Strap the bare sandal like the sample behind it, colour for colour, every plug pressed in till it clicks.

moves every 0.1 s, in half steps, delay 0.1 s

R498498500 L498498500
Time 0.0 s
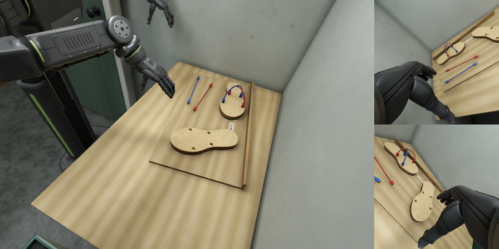C548 R483599376500600500599500487080t513490603i518589604m503590605r489590602l476588586e406552325 L477583471500600500401500513081t513510603i518411604m503411605r489410602l476412586e435518546

B502497495
B506489483
B511479468
B516470453
B520462442
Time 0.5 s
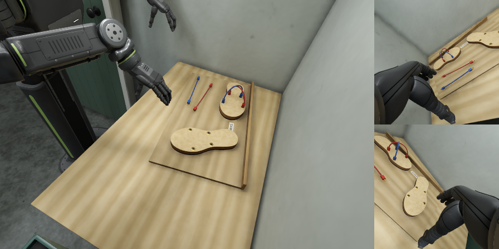C548 R480599362500600499598500480080t513490603i518589604m503590605r489590602l476588586e401552318 L481582458500600499402500520081t513510603i518411604m503411605r489410602l476412586e441517537

B522457434
B522455431
B522456433
L493498507 B520460439
B517467448
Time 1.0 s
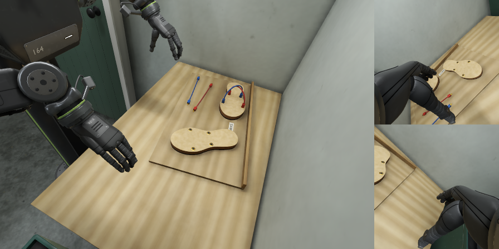C548 R462599308500600500590500457080t513490603i518589604m503590605r489590602l476588586e375552287 L486582401500600500410500543081t513510603i518411604m503411605r489410602l476412586e467517490

B513475460
B508485476
hold
hold
hold
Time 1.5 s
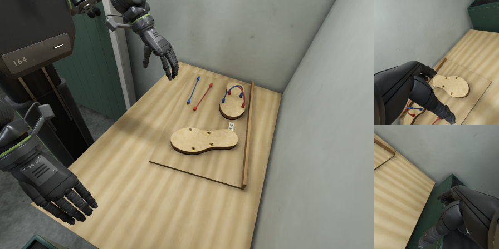C548 R451599289500600501585500448080t513490603i518589604m503590605r489590602l476588586e359552274 L484583378500600500415500553081t513510603i518411604m503411605r489410602l476412586e476518465

hold
hold
hold
R498500500
hold
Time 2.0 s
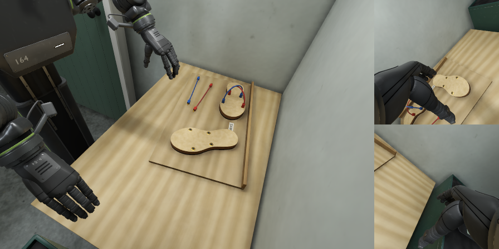C548 R451599289500600500585500448080t513490603i518589604m503590605r489590602l476588586e360552275 L484583379500600500415500552081t513510603i518411604m503411605r489410602l476412586e476518464

hold
hold
hold
hold
hold
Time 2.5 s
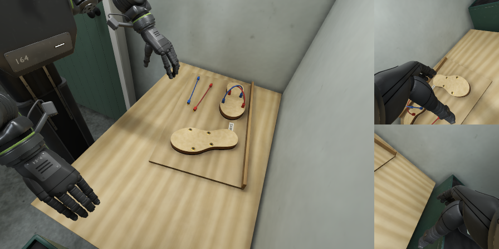C548 R451599290500600500585500448080t513490603i518589604m503590605r489590602l476588586e360552275 L484583379500600500415500552081t513510603i518411604m503411605r489410602l476412586e476518464

Li499500500m500508500r500503501
Li497500500m500529494r500520500l501510505
Li496500500m501546476r501549484l504536503
Li496500500m502541464r502550462l506553484
Lm502522468r502531458l504541461
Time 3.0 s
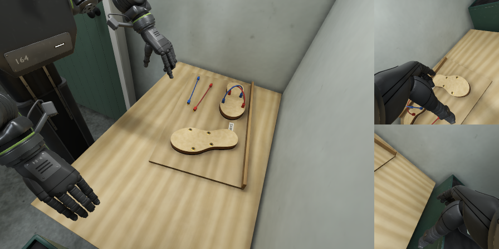C548 R451599290500600500585500448080t513490603i518589604m503590605r489590602l476588586e360552275 L484583379500600500415500552067t513510603i514411604m503451590r490449595l479439592e476518464

Ll502517464
Ll500501480
Lm500500496l501500496
L500504504t500497501i500508501r500499496l500499497
L511518513t500491501i500514501
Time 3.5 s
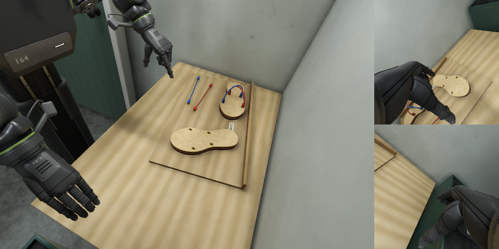C548 R451599290500600500585500448080t513490603i518589604m503590605r489590602l476588586e360552275 L484583379500600500415500552060t513510603i513412604m505464564r492467559l482468552e476518464

L524538524496502504500t500489501i500515501
L542562540493502509500t500488500i500513500e512582557
L558584555489504513500t500489500i500512500e508616578
L571600569486504517500t500488500i500505500e493630593
L578612579484502520500t500497500e477612593
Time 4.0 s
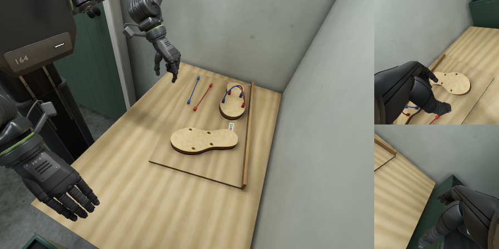C548 R451599290500600500585500448080t513490603i518589604m503590605r489590602l476588586e360552275 L492594385494600496416497554033t513494605i513434605m505463563r492466555l482467550e478529472

L580616583480502522500t500486499i501514498m500500498r500500499l501500499e468596580
L580616583476500520500t500499500i500502500m500500499r500501500l501500500e466580564
L578618581472496519500t500497500i500499500r500500501
L576620581470492517500m500500501r500500501
L572622579467488515500
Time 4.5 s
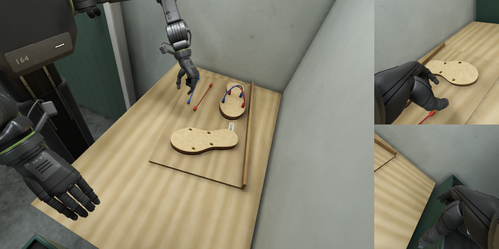C548 R451599290500600500585500448080t513490603i518589604m503590605r489590602l476588586e360552275 L508618401478596481417492556023t513486605i513437605m505463562r492466556l482467550e472549488

L568622576465484511500
L561618564466482505500
L552608555470480501500
L538590540480484498500
L523570528486488497500
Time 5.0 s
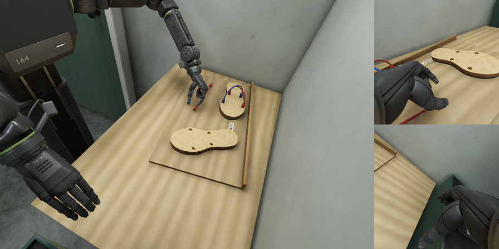C548 R451599290500600500585500448080t513490603i518589604m503590605r489590602l476588586e360552275 L520642413474587458413497549023t513485605i513436605m505464562r492466556l482467550e471560489

L511542513
hold
hold
hold
hold
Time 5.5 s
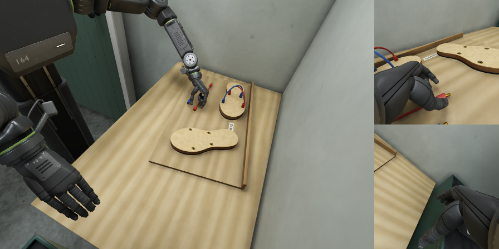C548 R451599290500600500585500448080t513490603i518589604m503590605r489590602l476588586e360552275 L523649416476585453411500545023t513485605i513436605m505464562r492466556l482467550e469569489

hold
hold
hold
L496496498
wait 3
L495508507500498500500
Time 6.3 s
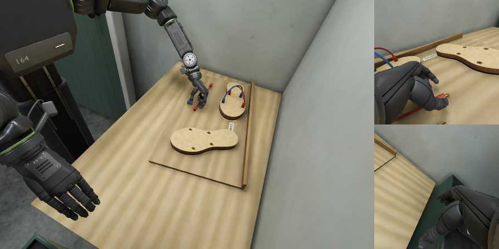C548 R451599290500600500585500448080t513490603i518589604m503590605r489590602l476588586e360552275 L523649415476585453411500545023t513485605i513436605m505464562r492466556l482467550e469569489

L493518513
L493524513500496500500
L495524511
L496516504
L496508502
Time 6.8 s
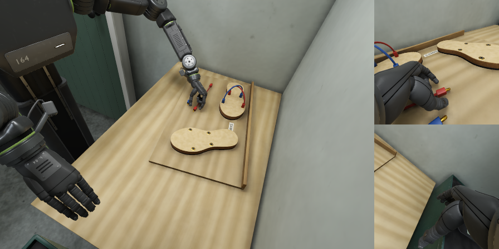C548 R451599290500600500585500448080t513490603i518589604m503590605r489590602l476588586e360552275 L522653417477585452410500544023t513485605i513436605m505464562r492466556l482467550e469571490

hold
hold
hold
L498502500t500494500i500504500
L498504500
Lt500494500i500504500
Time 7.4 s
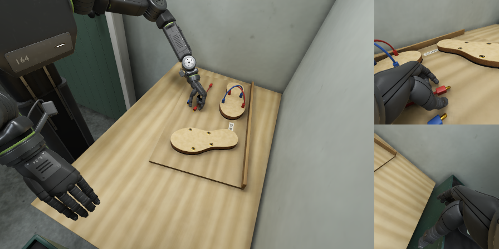C548 R451599290500600500585500448080t513490603i518589604m503590605r489590602l476588586e360552275 L522654417477585452410500544019t513483605i513438605m505464562r492466556l482467550e468572489

L498502500t500495500i500504500
Lt500496500i500504500
Lt500496500i500504500
Lt500496500i500504500
Lt500496500i500504500
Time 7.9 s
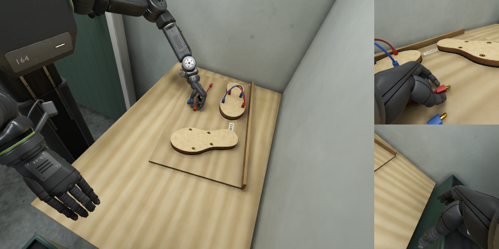C548 R451599290500600500585500448080t513490603i518589604m503590605r489590602l476588586e360552275 L522654417477585452410500544009t513476605i513444605m505464562r492466556l482467550e468572489

Lt500495500i500504500
Lt500495500i500504500
Lt499495500i500504500
Lt500498499i500502499
Lt501493498i501507498m500500499r500500499
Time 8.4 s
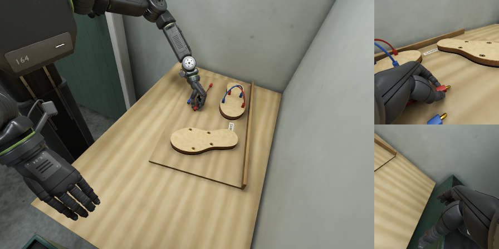C548 R451599290500600500585500448080t513490603i518589604m503590605r489590602l476588586e360552275 L522654417477585452410500544002t513471605i513448606m505464562r492466556l482467550e468572489

L498498498502502498500t501488495i502511496m500500497r500500497l500500498
L497488494503504494500t501487495i502513496
L497476488507510487500t501487495m500500497l500500498
L496468476512516477500m500500497r500500498l500500498
L492464463517522468500i502513495r500500498
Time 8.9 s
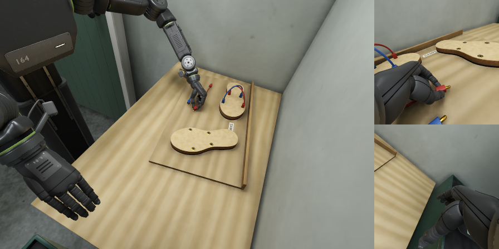C548 R451599290500600500585500448080t513490603i518589604m503590605r489590602l476588586e360552275 L522652416479587455412503547001t513469604i513449605m505463559r492466553l482467547e469571489

L489464451521528464500m500500497r500500498l501500498
L491464447522530460500e560408432
L493466446524532455500m500500498r500500498l500499498e551418431
L492468442527534451500m500500498r500500498l500500498e540442436
Re502496502 L490472435529536449500e532462441
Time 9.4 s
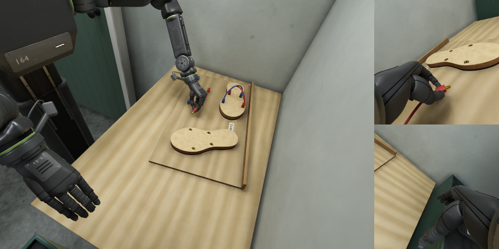C548 R451599290500600500585500448080t513490603i518589604m503590605r489590602l476588586e360552275 L521646405498595470426518565001t513469604i513449605m505463555r492467550l482466545e478556480

L485476427531536447500m500499498r500499498l500499499e528476437
L484480421531538447500e529482429
L484482415529538447500e529490423
L483482411529538445500e526490419
L483484409529538445500e525494407
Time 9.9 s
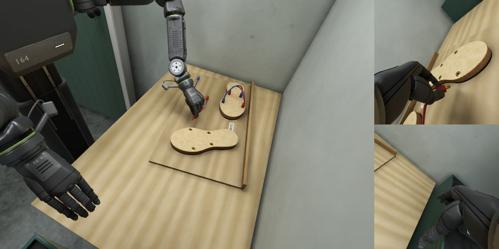C548 R451599290500600500585500448080t513490603i518589604m503590605r489590602l476588586e360552275 L519641390529595486455526585001t513469604i513449605m505462553r492466548l482465543e484550466

L483486407527536445500t502487496r500499499e521498406
L483490405527536445500e517510404
L482492403527536445500e511522410
L484494403529536443500e508526415
Re502504500 L485500409527534445500e502532417
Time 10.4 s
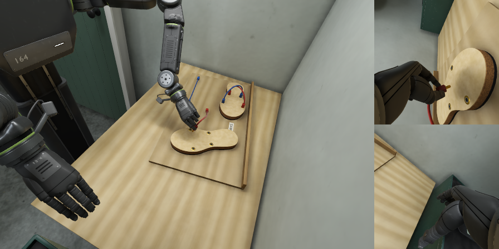C548 R451599290500600500585500448080t513490603i518589604m503590605r489590602l476588586e360551275 L517639371561579492489519598001t513470604i513449605m505462553r492465547l482465543e488550448

L486504417525532447500e499536426
L487506433522528454500e496538440
L491510451519520464500e494542462
L495508470512514477500
L497506486507508487500
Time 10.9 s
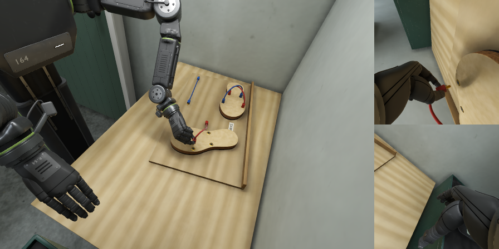C548 R451599289500600500585500448080t513490603i518589604m503590605r489590602l476588586e360552275 L516639355582556489512503599001t513470604i513449605m505462553r492465547l482465543e488557434

hold
hold
hold
hold
hold
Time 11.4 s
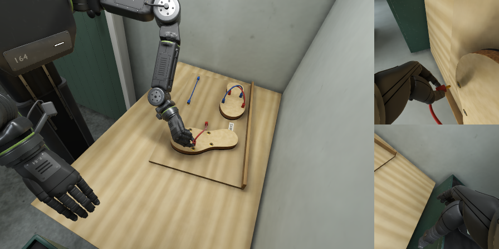C548 R451599290500600500585500448080t513490603i518589604m503590605r489590602l476588586e360551275 L515640354584553488515500599001t513470604i513449605m505462553r492465547l482465543e487559432

L500500504
L501500506
L501500506
hold
hold
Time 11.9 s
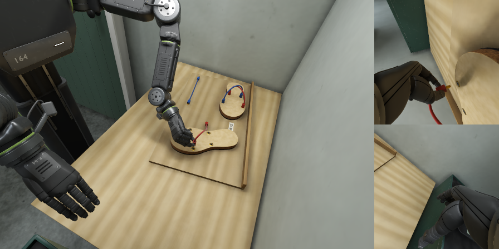C548 R451599290500600500585500448080t513490603i518589604m503590605r489590602l476588586e360551275 L516640355584553488515500599001t513470604i513449605m505462553r492465547l482465543e487559433

hold
L498508504498500496500
L499518506497500492500e496532504
L499522506e495542511
L498520504e495536511
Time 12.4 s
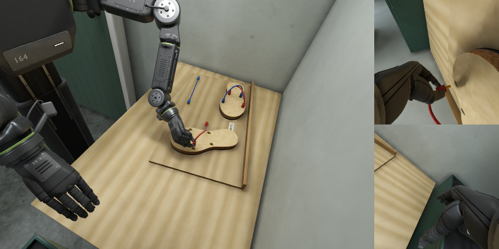C548 R451599290500600500585500448080t513490603i518589604m503590605r489590602l476588586e360551275 L516642355585551487515501599001t513470604i513449605m505462553r492465547l482465543e487561433

L498514502e495532513
L498514502
L498514502
L498516502e495526507
L498514502e495526509
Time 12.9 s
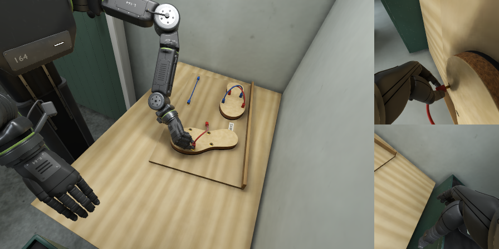C548 R451599290500600500585500448080t513490603i518589604m503590605r489590602l476588586e360551275 L516645355585550487515501599001t513470604i513449605m505462553r492465547l482465543e486567435

L498514504e495524509
L500512504e496518504
hold
L502508504500500500500t505488496r499499500
hold
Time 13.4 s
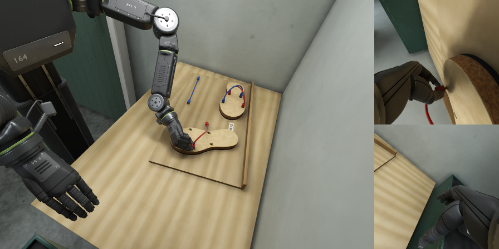C548 R451599290500600500585500448080t513490603i518589604m503590605r489590602l476588586e360551275 L515647355586550487515501599001t511469604i513449605m505462553r492465547l482465543e486571437

L500504504
hold
Lt503494498i501507498
L502502504t499500500i500501500e498506502
Lt500501500i500499500e497510508
L502498504t500501500i500498500
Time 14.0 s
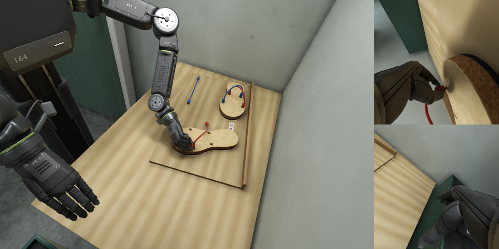C548 R451599290500600500585500448080t513490603i518589604m503590605r489590602l476588586e360551275 L515647355586550487515501599002t511470604i513448605m505462553r491464547l482465543e486571437

L488494505t501502500i500498500e497510512
L467490507t501503500i500498500
L449480509492500505500t501510500i500493500m500501503r500502502l500500501
L439466510481498514500i500494500m500502504r501502503l500500503
L445454513469498527500t501506500i500497500m500500505r500501505l500501503
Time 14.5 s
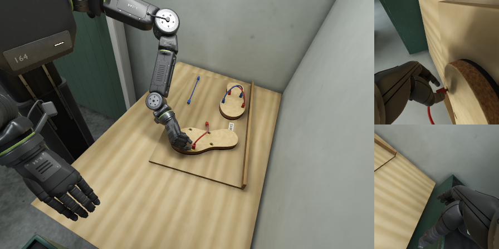C548 R451599290500600500585500448080t513490603i518589604m503590605r489590602l476588586e360551275 L512646356585551487515502599009t511475604i513444605m505463554r491465548l482465543e485572440

L459442516458498540500m500500505l501502504
L478434520453498551500m500500505r500500502
L492430521453498557500m500500502r500500502l500500501e492478583
L502432522456498561500m500500502l500500502e490476577
L510436519460498564500r500500502
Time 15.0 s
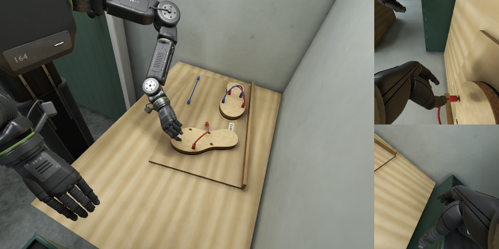C548 R451599290500600500585500448080t513490603i518589604m503590605r489590602l476588586e360551275 L503635359569567472508531595016t512481604i513440605m505464561r492466553l482467548e485570455

L516440517466496568500
L520448516473494571500r500500501
L523456514479490572500r500500501e500458522
L525464510485488572500e507448505
L527474507491484571500e513442485
